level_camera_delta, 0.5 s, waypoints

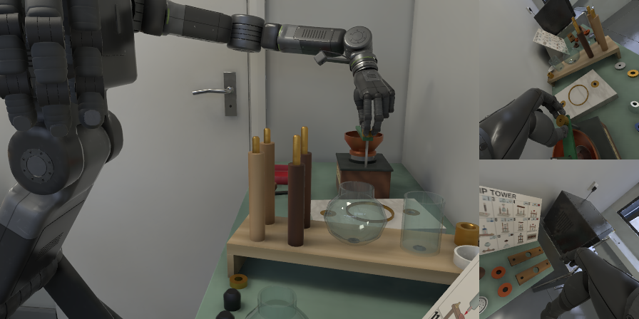R -110 29 277, 0 100 0, 36 0 -93, 96, tips 15 -12 123, 21 106 124, 4 106 125, -13 107 122, -28 104 102. L 294 191 944, 4 100 -5, -6 5 100, 19, tips 15 -29 124, 24 -62 125, 6 -64 125, -10 -40 66, -21 -39 59. Base. Camera 377, -1 26 96, 100 3 0

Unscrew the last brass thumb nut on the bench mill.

R499499501 L499500501500421500482t502476492i498514495m499513495r500500495l501499496
